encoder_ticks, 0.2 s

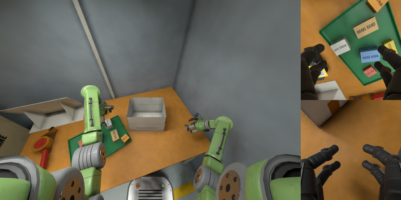R joints 35 -30 73 56 71 -111 49, 483 -300 116, 40 41 -82, 71 -71 0, 45, tips 19 -30 146, 18 31 147, -18 31 147, -18 -30 147. L joints 16 -14 85 40 55 -142 39, 496 319 199, 1 2 -100, -100 0 -1, 101, tips 19 59 147, 18 -58 147, -18 -58 147, -18 58 146. Torso joints 753. Base. Head 0 48. Camera 112 0 818, 67 0 -74, 0 -100 0
2441,1705,2876,2682,2851,787,2610,45,19,-30,146,18,31,147,-18,31,147,-18,-30,147,2228,1887,3016,2505,2669,430,2494,101,19,59,147,18,-58,147,-18,-58,147,-18,58,146,753,0,0,2048,2047,2594

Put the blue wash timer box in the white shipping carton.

2439,1706,2875,2681,2849,788,2610,45,19,-30,146,18,31,146,-18,31,147,-18,-31,147,2345,1819,2988,2565,2693,480,2395,101,19,59,147,18,-59,147,-18,-59,147,-18,58,146,753,0,0,2048,2046,2593
